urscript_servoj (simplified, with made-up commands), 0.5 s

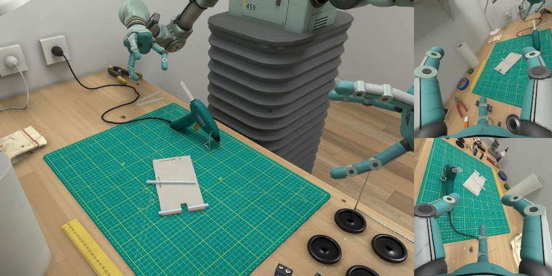R joints 4 39 3 132 -117 79 -149, 407 -161 182, 41 82 -38, 91 -40 11, 82, tips 0 -54 147, 40 23 147, -40 23 147. L joints 4 101 -32 94 -4 69 133, 433 423 285, 52 -83 -18, -85 -53 -1, 142, tips 0 82 147, 71 -41 147, -71 -41 147. Torso joints 330. Camera 865 587 539, -56 -59 -58, -73 68 1
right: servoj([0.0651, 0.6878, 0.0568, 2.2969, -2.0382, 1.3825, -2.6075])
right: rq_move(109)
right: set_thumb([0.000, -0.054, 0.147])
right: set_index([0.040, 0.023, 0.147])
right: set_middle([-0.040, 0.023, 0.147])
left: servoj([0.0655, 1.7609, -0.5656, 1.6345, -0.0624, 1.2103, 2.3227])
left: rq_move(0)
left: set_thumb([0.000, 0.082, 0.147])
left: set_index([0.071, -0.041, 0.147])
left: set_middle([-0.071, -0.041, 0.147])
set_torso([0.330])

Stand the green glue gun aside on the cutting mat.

right: servoj([0.2253, 0.7136, -0.3173, 2.2128, -2.0872, 1.4752, -2.8209])
right: rq_move(155)
right: set_thumb([0.000, -0.039, 0.145])
right: set_index([0.024, 0.013, 0.143])
right: set_middle([-0.024, 0.013, 0.143])
